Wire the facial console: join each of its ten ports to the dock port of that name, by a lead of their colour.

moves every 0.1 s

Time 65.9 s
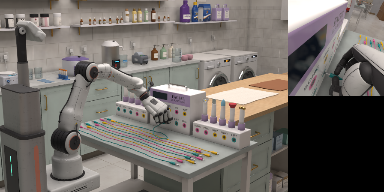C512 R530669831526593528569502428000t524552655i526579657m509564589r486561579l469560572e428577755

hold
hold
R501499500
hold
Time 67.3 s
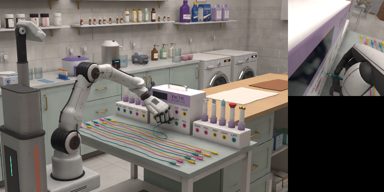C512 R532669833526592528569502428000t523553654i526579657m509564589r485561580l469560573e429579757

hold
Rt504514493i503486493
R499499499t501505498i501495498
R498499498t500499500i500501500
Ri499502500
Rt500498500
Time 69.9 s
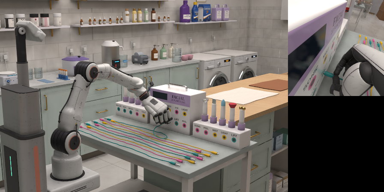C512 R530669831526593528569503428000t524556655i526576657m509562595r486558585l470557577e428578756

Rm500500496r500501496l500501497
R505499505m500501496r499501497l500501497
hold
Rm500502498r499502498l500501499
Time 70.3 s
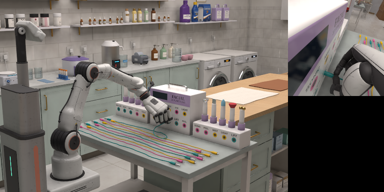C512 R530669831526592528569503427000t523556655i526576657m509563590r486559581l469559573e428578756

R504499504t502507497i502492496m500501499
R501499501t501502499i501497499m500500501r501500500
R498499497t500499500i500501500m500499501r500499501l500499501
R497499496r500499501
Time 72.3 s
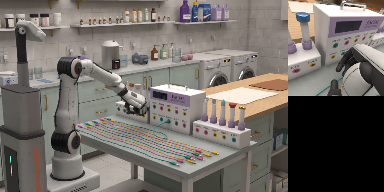C512 R488661852500592540600502497013t524542655i524592657m509561605r486557594l469556585e410569736

R470501521501481500500
R470501521501481501500
R471500521502481501500
R471501521502481500500
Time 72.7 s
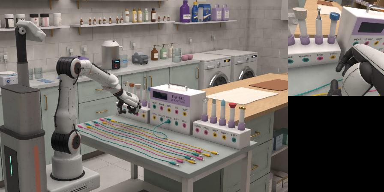C512 R474662862489591539597501525013t524542655i524592657m509561605r486557594l469556585e409569736

R471501521501482500500
R470501521501482500500
R471500521501481500500
R471501521501481501500
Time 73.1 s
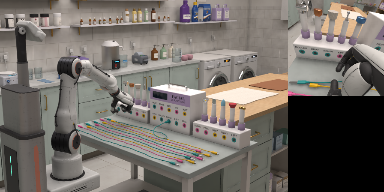C512 R461663871479591535586501550013t524542655i524592657m509561605r486557594l469556585e410570738

R470501522502481501500
R470503522502482501500
R472505521501483500500
R474511519501486500500
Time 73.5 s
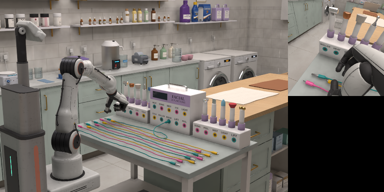C512 R448665880471591529570500571013t524542655i524592657m509561605r486557594l469556585e411571744

R477517517501489501500
R484518512501494501500
R491515507
R496508502
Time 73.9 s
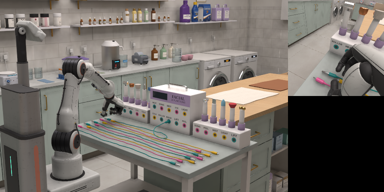C512 R442671885469591527565500576013t524542655i524592657m509561605r486557594l469556585e413573750

R499503500501500501500
hold
hold
R503504503t500503500i500497500
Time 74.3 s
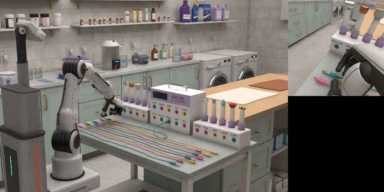C512 R441673885468591527565500576013t524542655i524592657m509561605r486557594l469556585e413573750

R506509507t500501499i500499499
R507513508t501504498i501496498m500501498r500500498l501500498
R507513507t500503500i500497500m500501500r500500499l501500500
R505512504t500501500i500498500l501500500
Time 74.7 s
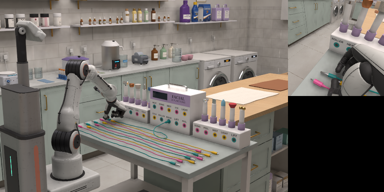C512 R444678889468591527564500576008t525545654i525588656m509562604r486557593l470556584e415575756

R502511502500500500500t500499501i500500501r500500501l500500501
R500507500t500503501i501496501
R500504499
Rt500504500i500495500
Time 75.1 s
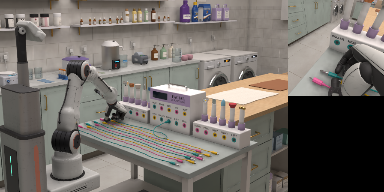C512 R445682890467591527564501576004t525548655i526585657m509562605r486557594l470556585e416576758

Rt500504500i500494500
hold
Rt500503500i501494500
Rt500499499i500498499
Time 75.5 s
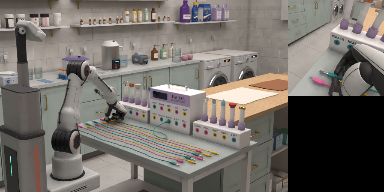C512 R445682890468591527564500576000t525551655i526580658m509562605r486557594l470556585e416576758

Rt500504498i501495497m500500499r500500498l500500499
Rt501508496i502492495m500499495r500500496l501500496
Rt501510496i502490495r500500496
Rm500500495r500500496l501501496
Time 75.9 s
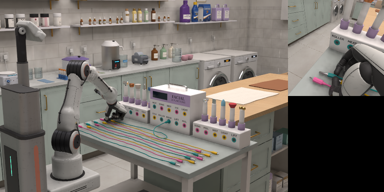C512 R445682890468591527564500576000t524551654i527578656m509561600r486557590l470556581e416576758

R500493498m500500495r500500496l501501496
R501486498r500500496
R503479497500504501500m500500496r500501496l500501497
R504479495500509501500m500500496r499501496l500501497
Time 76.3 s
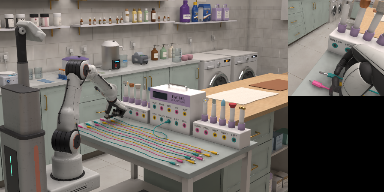C512 R445676889468590528568501574000t524551655i527578656m509562595r486557585l470557576e415575756

R504482495500511500500
R503489495500512500500m500501496r499501497l500501497
R503493495500513500500
R503494495500514500500
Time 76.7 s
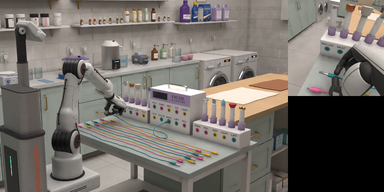C512 R447672887474590534580501560000t524551655i526578656m509563590r486558581l469559573e413573752

R503495495500515500500m500501498r500502498l500501499
R504495495500517500500
R504496495500518500500
R505496495500519500500
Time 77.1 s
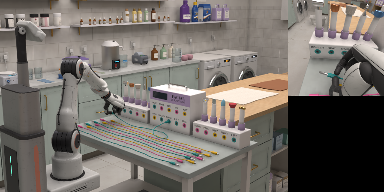C512 R449670886481590539591501540000t524551655i526578656m509564589r486560580l469560572e410573751

R505496495499519500500
R504497495499518500500
R504499495500519500500
R504499495500519500500
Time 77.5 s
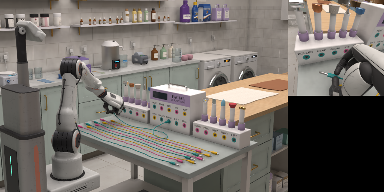C512 R452669884493590543599502513000t524551655i526578656m509564589r486560580l469560572e409573753

R504499495499519500500
R504499495499519500500
R504499495499519500500
R504499496499519500500
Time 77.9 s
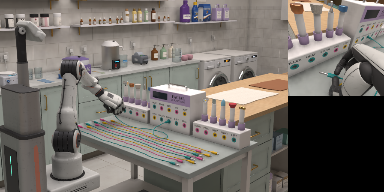C512 R455668882507590543598502481000t524551655i526578656m509564589r486560580l469560572e407575759

R505500496500518500500
R505501496500518501500
R505500497499518501500
R505500498499517500500
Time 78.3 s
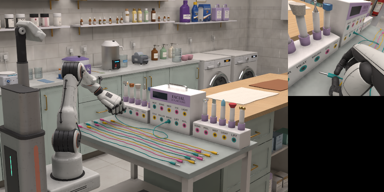C512 R457668881517590539590502456000t524551655i526578656m509564589r486560580l469560572e407579767

R506501498500516500500
R507501499500515501500
R508501500500515501500
R509502502499514500500
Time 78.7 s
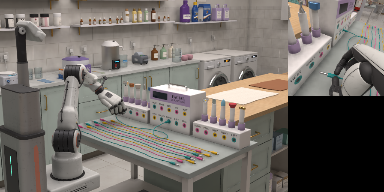C512 R461669881525591534577503437000t524551655i526578656m509564589r486560580l469560572e408584775

R511503505499512500500
R512505508500508500500
R512506509500504500500
R507503505
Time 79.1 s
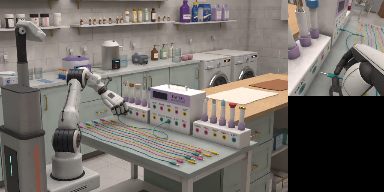C512 R466671885528591531570502429000t524551655i526578656m509564589r486560580l469560572e410592784

hold
hold
hold
R502500502501505500500
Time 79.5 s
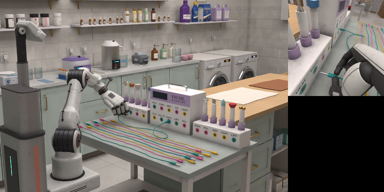C512 R466671885528591531570502428000t524551655i526578656m509564589r486560580l469560572e410592784

R503500505501509500500
R503501505500507500500
R503500503
R504499501
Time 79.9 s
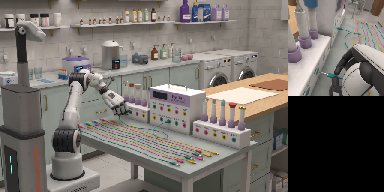C512 R468672887531591528564502423000t524551655i526578656m509564589r486560580l469560572e411597789

R504499501
R503499502
R503499502
R504498503
